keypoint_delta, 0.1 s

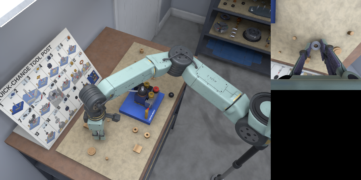R -132 866 427, -1 100 0, -6 0 -100, 29. Base. Camera 906, 1 80 60, 100 -1 0

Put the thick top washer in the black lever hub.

R502473503499500490501500510 B500500500
